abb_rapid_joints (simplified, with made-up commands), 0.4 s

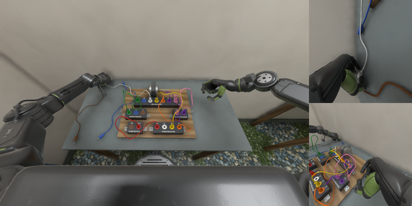R joints 79 79 -94 104 128 -42 -10, 428 -263 152, -25 54 -80, 91 40 -1, 12, tips 17 28 106, 17 66 108, 6 44 74, -10 41 66, -21 39 60. L joints 57 43 -72 60 48 -29 -21, 663 381 1, 35 48 -80, -76 65 6, 12, tips 18 -28 106, 17 -66 108, 6 -43 74, -10 -40 66, -22 -39 60. Torso joints 431. Base. Head 0 56. Camera 93 -1 588, 56 0 -83, 0 -100 0
T_ROB_R: MoveAbsJ [78.7,78.8,-93.6,103.7,127.7,-41.5,-9.8], v10, fine, tool0;
T_ROB_R: g_MoveTo 11.5;
T_ROB_R: Set_thumb [17.5,28.1,106.5];
T_ROB_R: Set_index [17.4,65.7,107.8];
T_ROB_R: Set_middle [6.4,43.6,74.2];
T_ROB_R: Set_ring [-9.9,40.7,65.8];
T_ROB_R: Set_little [-21.0,39.0,59.5];
T_ROB_L: MoveAbsJ [57.0,43.2,-72.2,60.4,47.7,-29.1,-21.4], v10, fine, tool0;
T_ROB_L: g_MoveTo 11.5;
T_ROB_L: Set_thumb [17.5,-28.3,106.2];
T_ROB_L: Set_index [17.3,-66.2,107.6];
T_ROB_L: Set_middle [5.8,-43.4,74.1];
T_ROB_L: Set_ring [-9.8,-40.3,66.4];
T_ROB_L: Set_little [-21.7,-38.7,59.9];
Set_torso [431.4];
Set_base [0.0,0.0,0.0];
Set_head [0.1,56.1];

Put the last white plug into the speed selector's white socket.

T_ROB_R: g_MoveTo 11.9;
T_ROB_R: Set_thumb [16.8,27.5,106.8];
T_ROB_R: Set_index [16.9,66.1,108.3];
T_ROB_R: Set_middle [6.3,43.6,74.3];
T_ROB_R: Set_ring [-9.9,40.7,65.9];
T_ROB_R: Set_little [-21.4,38.9,59.2];
T_ROB_L: MoveAbsJ [57.1,43.2,-72.4,60.1,48.1,-29.1,-21.9], v10, fine, tool0;
T_ROB_L: g_MoveTo 6.4;
T_ROB_L: Set_thumb [17.5,-32.3,106.2];
T_ROB_L: Set_index [17.9,-61.5,107.6];
T_ROB_L: Set_middle [5.7,-43.5,74.3];
T_ROB_L: Set_ring [-9.8,-40.3,66.2];
T_ROB_L: Set_little [-21.5,-38.8,60.0];
Set_base [0.1,0.0,0.0];
Set_head [0.1,55.9];
